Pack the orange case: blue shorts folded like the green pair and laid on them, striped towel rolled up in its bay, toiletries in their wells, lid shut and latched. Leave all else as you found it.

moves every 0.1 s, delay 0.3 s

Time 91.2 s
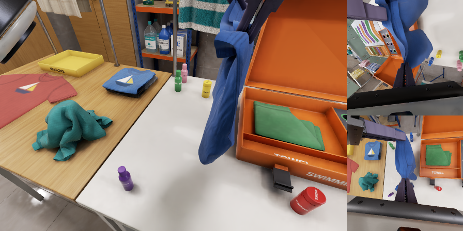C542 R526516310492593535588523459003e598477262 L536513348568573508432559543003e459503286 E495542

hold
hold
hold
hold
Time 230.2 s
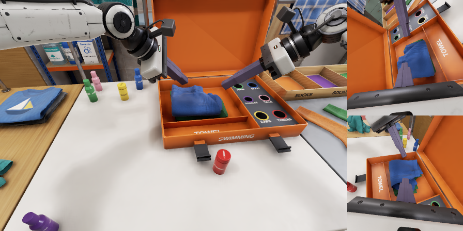C542 R540568359432569522531500595000e621533279 L510567365557573538502545411000e418512288 E495542

R485513490 L502514484496505498500
R492514495 L501515490497504499500
R496515498500499500500 L500516495e499505501
R499516499 L500516498
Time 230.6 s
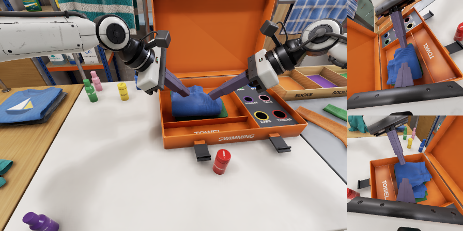C542 R531572353432570522531500595000e622534279 L511571356561573530497540408000e413516288 E495542

R499516500 L500515499
R499513500 L500513499
R500509500 L500509499
L500505500
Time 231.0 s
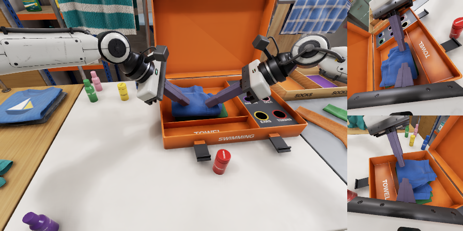C542 R529580352431570521530500595000e622536279 L511579353563573525494537407000e411519288 E495542

L500501500
R500497500 L499497500
R502492500 L498492500
R503485500e501492498 L497486500
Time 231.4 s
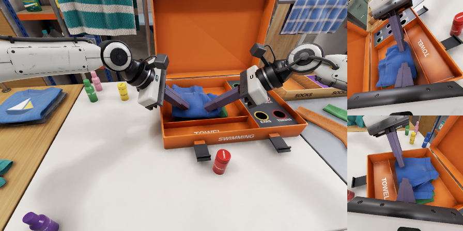C542 R528583352431570521530500595000e622538279 L511583352563573526494537407000e411521289 E495542

R505479500e502490497 L496479499
R506474501 L495473499
R507472501 L494472499
R504482500 L496482500
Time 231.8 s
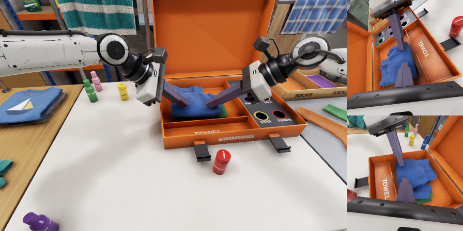C542 R529579352431569522530500595000e622536278 L510578352563573526494537407000e411520288 E495542

R501494500 L499494500
hold
hold
R497495502501502502510 L492492499498495496510
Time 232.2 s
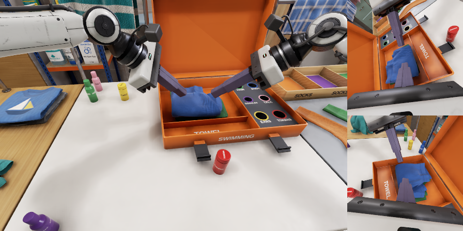C542 R532569352431570522530500595000e622533278 L508569352563573526494537407000e409516286 E495542

R494490504502503504508 L483484499496491492508
R493487504502503505500 L479481499495490490500e476498485
R493488505502504505508 L479482500495491490509e477497484
R492488506502504505500 L478483500495491491500e478500485
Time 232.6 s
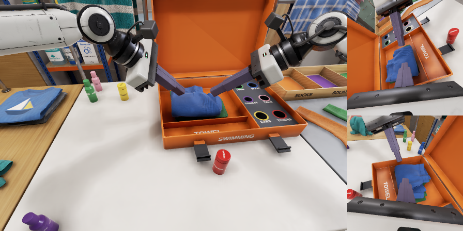C542 R531568353430568523532500595000e622533278 L506566352565571527500535407000e407516285 E495542

R491488506502503505505 L477483500495490491511
R490489507502503505500 L477484500495490491500
R491488507502504505503 L477485500495491491506
R491488507502504505500 L476486501495491491500
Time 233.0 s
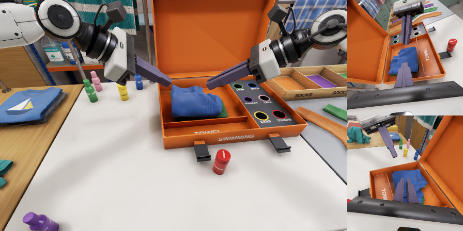C542 R527562355427562529537499593011e623533277 L496558352570563532519527406000e397515278 E495542

R490489508502503505503 L474487501495491491503
R489490509502503504500 L474488501495491491500
R489490509502504504503 L473490501495490491503
R489489508503504505500 L472491501495490491500
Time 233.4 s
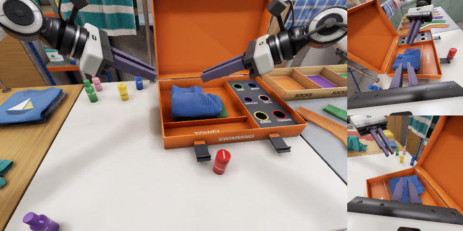C542 R523557358424555535542500591017e622533278 L485552352573556539536516408018e387517271 E495542

R489489508503503505500 L472492501496491491500
R489490509502503505500 L472493502500494492500e485509480
R488490510502503505503 L471494502503497493504
R487491511503503504500 L470494504504498494500
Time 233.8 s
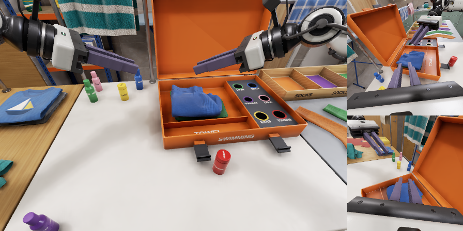C542 R518553362423548541547499588020e621532280 L473547352574549546551503414021e379520262 E495542

R487491511503503504500 L469495505505497494500
R486490512503503504500 L468494506505497494500
R486490513503503504503 L467494506505498494504
R485490513503503505500e491495508 L466494508505498494500
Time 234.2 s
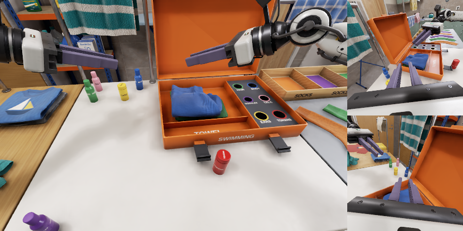C542 R512548367422542546550499586023e618532283 L460544354576538552556501417025e373525254 E495542

R485490514503503505500 L465495509504498493500
R484490515503503504500 L464495509504498493500e496519494
R483492515503503504503e492498506 L463496510505497494504e498521495
R483491515503503504500e486495510 L462496511505497494500e500519497
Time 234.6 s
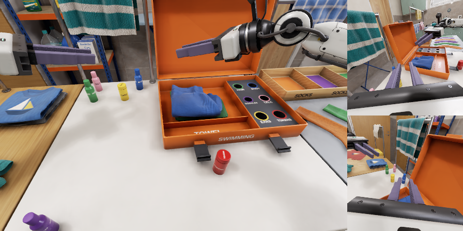C542 R507544372421535551554499584026e614531286 L446542356577528557559501419029e369532247 E495542

R483491516503503504500 L462495511505498493500e501517500
R482492517503503505500 L461496512505498494500e503518504
R482492517503503505503 L461496513505497494504e505520507
R482492517503503504500 L460497513505497494500e507520510
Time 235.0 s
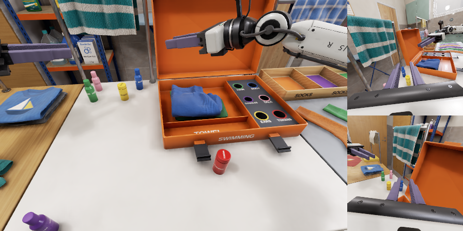C542 R498539379422527556558499582029e608529291 L427539361577515562563501422033e368540245 E495542

R483492517503503504500 L462498512504498494500e509518513
R490496511 L477499507502498496500
R497498503 L493500502
R501499500
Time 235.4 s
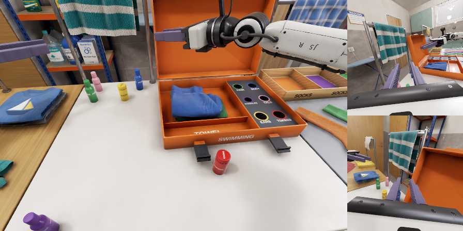C542 R490536387423519560561499579032e600527296 L410538366576503565565501424037e371549249 E495542

L501500501500500500500
hold
L500500500
R499500500500501500508
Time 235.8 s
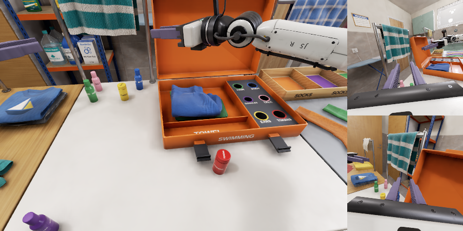C542 R488535389423518561562500578032e597526298 L406538368575500566566500425037e372551251 E495542

R493501500500502500500e494494502
R486501499500503500517e491503505
R484501500500505500500e489517508
R483501501500506500511e485522510
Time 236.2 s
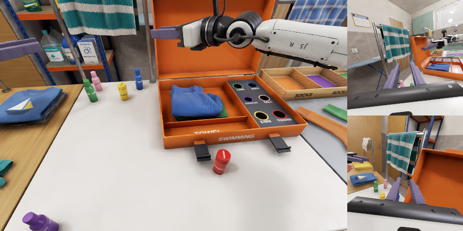C542 R488535389424517562563500578032e597525298 L406538368575500566566500425037e372551251 E495542

R484501502500506500500
R484500502500506501508
R485501502500506501500
R487502502500506500500
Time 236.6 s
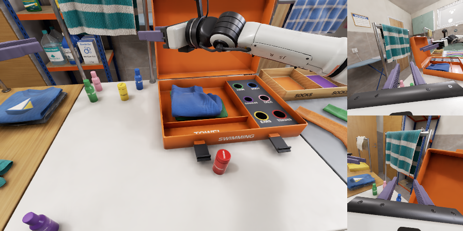C542 R480536389428518567568499573058e592530301 L406538368575500566566500425037e372551251 E495542

R488501503500504500500
R487501504501502500500
R487502505501501500500
R487502506
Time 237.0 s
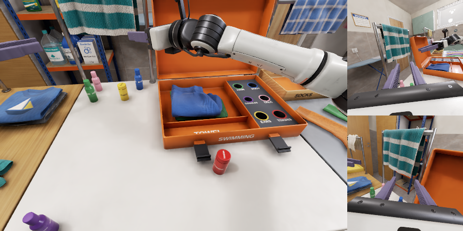C542 R474536390434518573574500567066e584536304 L406538368575500566566500425037e372551251 E495542

R488502507
R489503509500501500503
R489502511
R489502512500501501500e484498503
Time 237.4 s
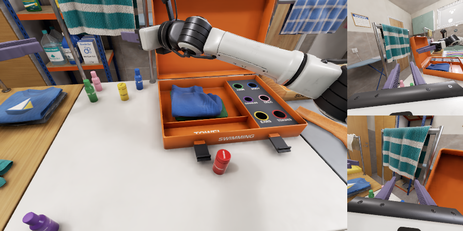C542 R468537392435517574575500566066e577538306 L406538368575500566566500425037e372551251 E495542

R489502513e483498503
R490501514501501500500e482498501
R491502515e481497501 Le500500499
R491503517e480497500
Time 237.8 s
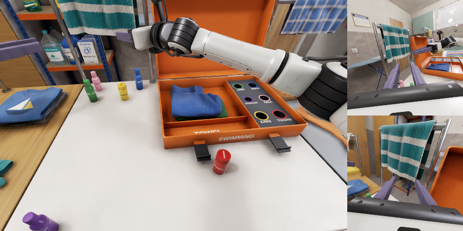C542 R463538397436517575576500565069e570538307 L406538368575500566566500425037e372551251 E495542

R491503518e478494500
R492502519500501500500e476492499
R496500514
hold
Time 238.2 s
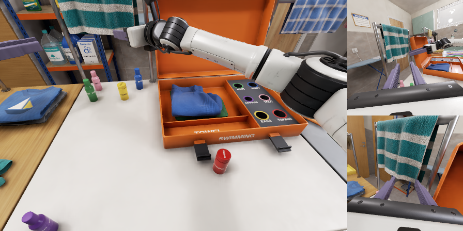C542 R459539405437516576577500564069e562536307 L406537368575500566566500425037e372551251 E495542

hold
R500500500
hold
hold
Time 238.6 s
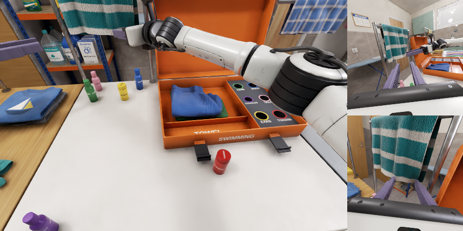C542 R457540409437516576577500564069e555534307 L406538368575500566566500425037e372551251 E495542

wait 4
R503501495500502500506
R506500490500503500510
R508498491500503500500
R506497493500503500515
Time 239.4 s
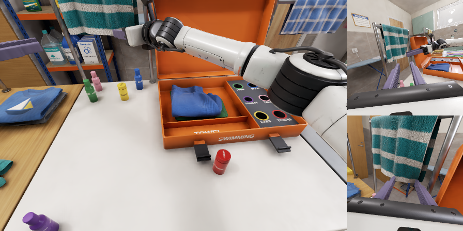C542 R457540409437516576577500564069e555534307 L406538368575500566566500425037e372551251 E495542

R504499495499504500500
R503500497499504500504
R502499498500503500500
R501500499500503500500
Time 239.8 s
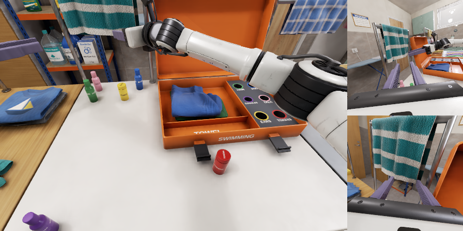C542 R460539405441516579580500560084e559537307 L406538368575500566566500425037e372551251 E495542

R500501501
R498501503
R497501506
R495500508
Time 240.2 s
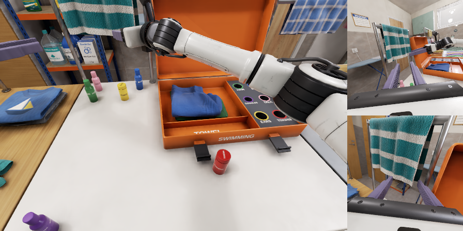C542 R461539404445517582583500555088e559539307 L406538368575500566566500425037e372551251 E495542

R493500511
R493501511
R496501507
hold
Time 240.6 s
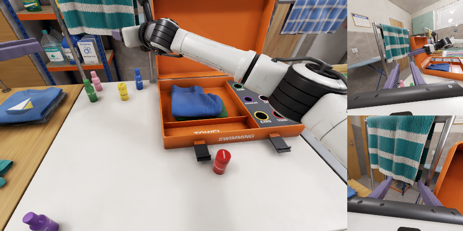C542 R460540406446517582584500555088e556538307 L406538368575500566566500425037e372551251 E495542

hold
hold
R500500500
hold
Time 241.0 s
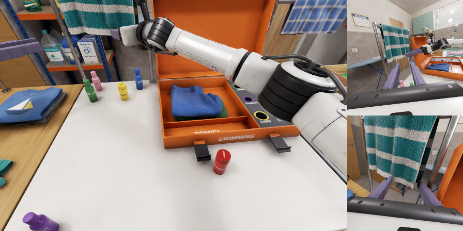C542 R458540410446517582583500555088e552537307 L406538368575500566566500425037e372551251 E495542

hold
hold
hold
hold
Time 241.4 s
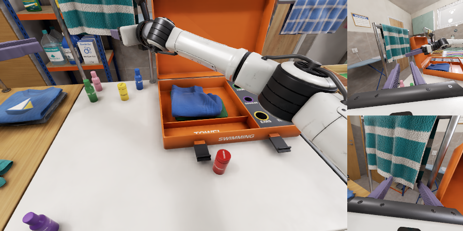C542 R458540410446517582583500555088e552537307 L406538368575500566566500425037e372551251 E495542

hold
hold
hold
R498500499500497500496
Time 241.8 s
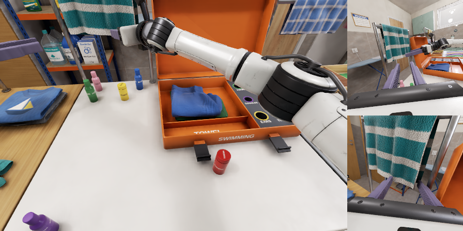C542 R458540410446517582583500555088e552537307 L406538368575500566566500425037e372551251 E495542

R497500497500495500492
R497500497501494500500
R496500496501494500488
R497501496500494500500
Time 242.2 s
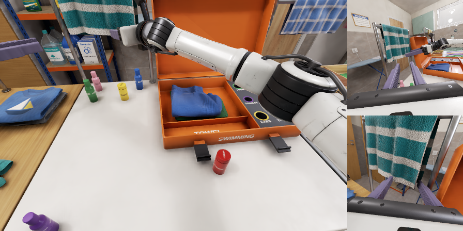C542 R457540410444517581582500557088e552537307 L406538368575500566566500425037e372551251 E495542

R497500496500494500495
R497499496501494501500
R496500495501494501496e505492499
R496501495501495501500e502488500
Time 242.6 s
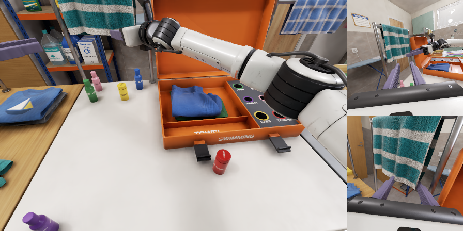C542 R456540408437516576577500564076e554536307 L406538368575500566566500425037e372551251 E495542

R497499496501495501495e502489499
R498500495501494501500e503494500
R499500495501495501495e505501500
R498500493501495501500e505516502
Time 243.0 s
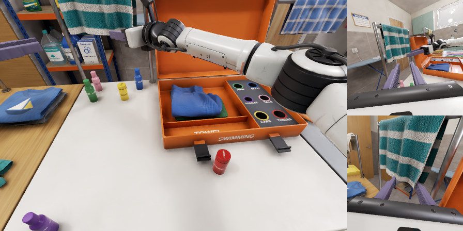C542 R454540406431515571572500570067e555532307 L406538368575500566566500425037e372551251 E495542

R498500492501493502494e505528502
R500499493501493502500e504527500
R501498492502493502495
R500498490502493502500
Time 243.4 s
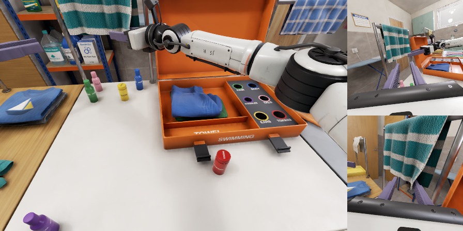C542 R453540404425512565565500576057e557534307 L406538368575500566566500425037e372551251 E495542

R500499491502493502495
R500499492501493501500
R501499492501493501495
R501498492501493502500
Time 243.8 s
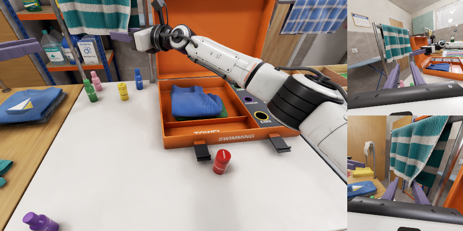C542 R453539400418508557557500582046e559544307 L406538368575500566566500425037e372551251 E495542

R502499492501493502495
R503498492501494502500
R503498493501494502495
R503498493501493501500
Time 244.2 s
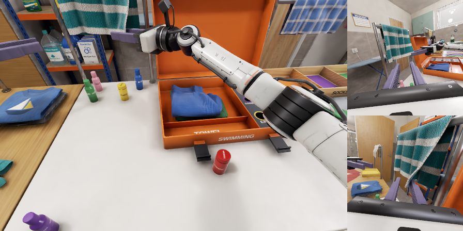C542 R454538397412506548548500588036e558549306 L406538368575500566566500425037e372551251 E495542

R503499493501493501500
R503499496
hold
R500499500
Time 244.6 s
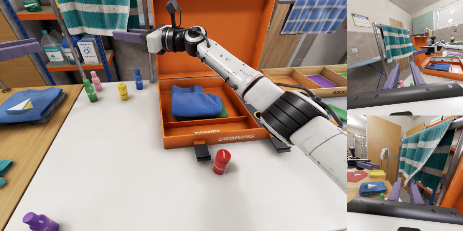C542 R455538393408503538538500592026e558552306 L406538368575500566566500425037e372551251 E495542

hold
hold
hold
hold
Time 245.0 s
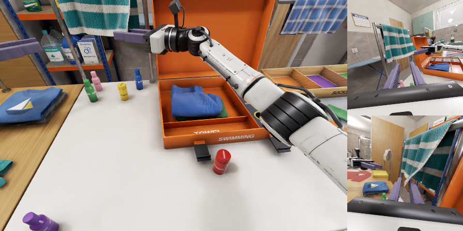C542 R456537392407502535535499594026e557552306 L406538368575500566566500425037e372551251 E495542

hold
hold
R496500502500499501500
R492499504
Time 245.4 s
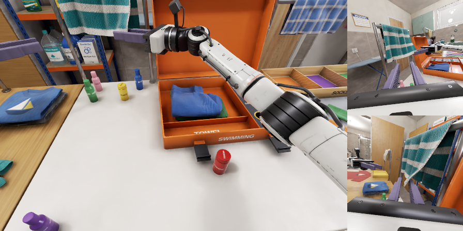C542 R456537392407502536536499593026e557552306 L406538368575500566566500425037e372551251 E495542

R490499505
R491499505500499501497
R491499505
R491500504
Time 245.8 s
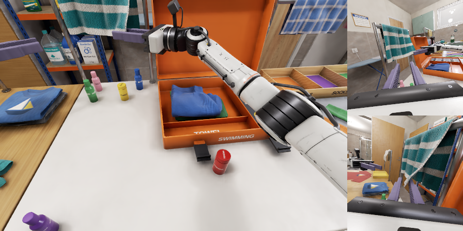C542 R454537393406501535535500594026e554551306 L406538368575500566566500425037e372551251 E495542

R494500502
hold
hold
hold
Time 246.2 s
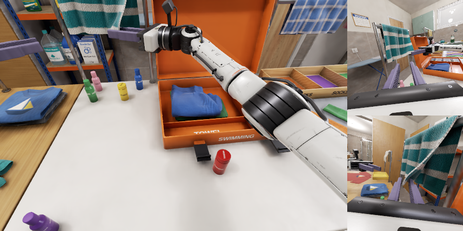C542 R450537395406500534534500594026e545546305 L406538368575500566566500425037e372551251 E495542

hold
R504499498495500502500
R506497496489500504500
R507498495487499505500
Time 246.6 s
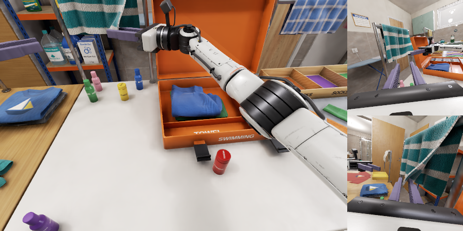C542 R449537395406500534534500594023e545545305 L406538368575500566566500425037e372551251 E495542

R505497495487499505500
R504498496486500505500
R504498497486500505500
R503499498487500505500
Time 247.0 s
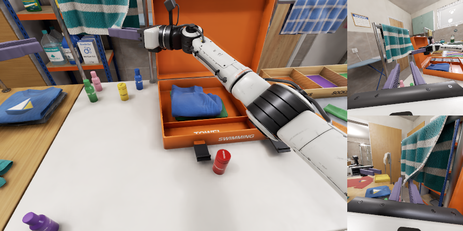C542 R451536394406500534534511593023e549548306 L406538368575500566566500425037e372551251 E495542

R501500499488500504500
R500500499493500502500
R500499500498500501500
hold
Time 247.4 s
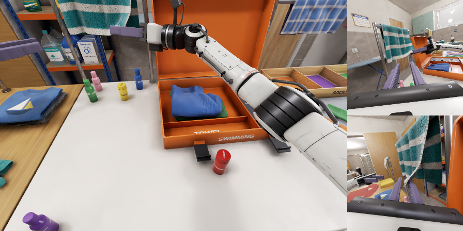C542 R453535393406500534532536588023e554549306 L406538368575500566566500425037e372551251 E495542

R500500500500500500477
hold
hold
hold
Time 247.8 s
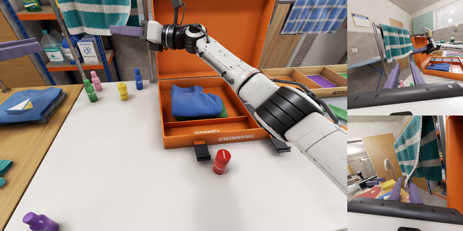C542 R453535393406500534531542585023e554549306 L406538368575500566566500425037e372551251 E495542

hold
hold
hold
hold
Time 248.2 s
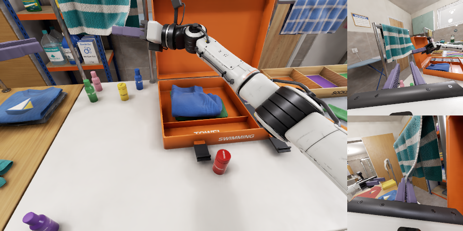C542 R453535392406500534531542585003e554549306 L406538368575500566566500425037e372551251 E495542

R506500501501500500500 L504500503500499500509
R511499501501501500500 L507500506500498500518
R513499501501501499500 L508500507499497500500e501504501
R512499500502501499500 L507499506499497500515e502507501
R512498501 L507499506500497501500
R512499501501501500500 L507499507500497501509
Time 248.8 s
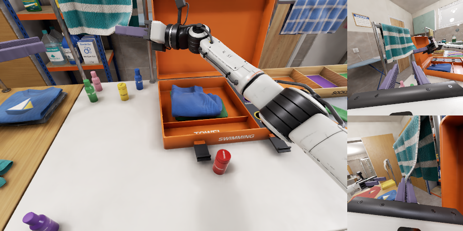C542 R456535393406500534531542585003e556550306 L407538369574500567567500426049e372551251 E495542

R512499501501501499500 L506500507500497500500e502504502
R512499501502501499500 L507500506500497500509e502506501
R512499501502501500500 L507500506499497500500
R513499501501501500500 L508499507499497500509
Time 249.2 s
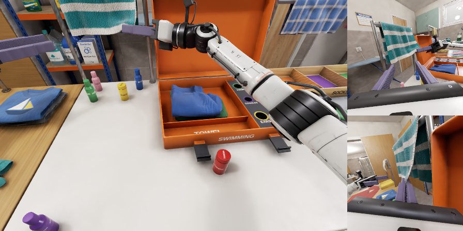C542 R462534393407500536533539586003e562551306 L411537372570501571571500430073e373553252 E495542

R513498501501501499500 L507499507500497501500
R512498501502501499500 L507499506500497501510
R512498501502501500500 L507500506
R513499501501501500500 L507500506499498500509
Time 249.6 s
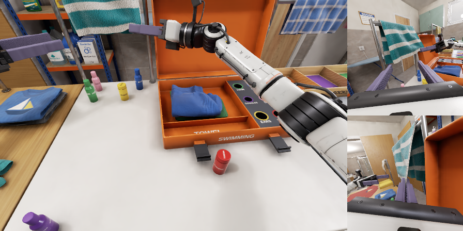C542 R467534394407500537535538586003e567552306 L414537375567502574574500433091e373554252 E495542

R513499501501502499500 L507500507499497500500
R511499500 L506499506500497500500
R507500501 L504500504
R502500501501500500500
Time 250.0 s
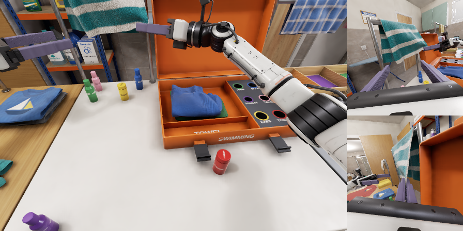C542 R473533394408500539537535586003e571553305 L417537378564503577577500436110e374554254 E495542

hold
hold
hold
hold
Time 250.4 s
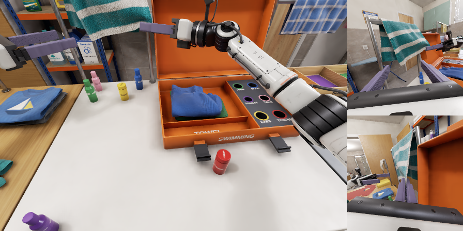C542 R475533394408500540537534586003e574553305 L419537380562503578578500438110e374554254 E495542

hold
hold
hold
hold
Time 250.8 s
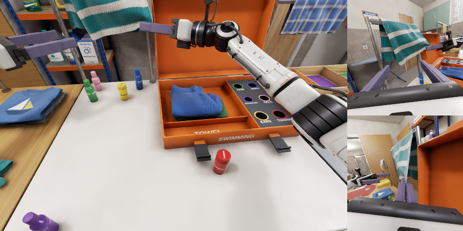C542 R475533394408500540537534586003e574553305 L419537380562503578578500438110e374554254 E495542

L506504505501500499500
L512509510503501498497
L514510512503502497500
L513509512503502497500
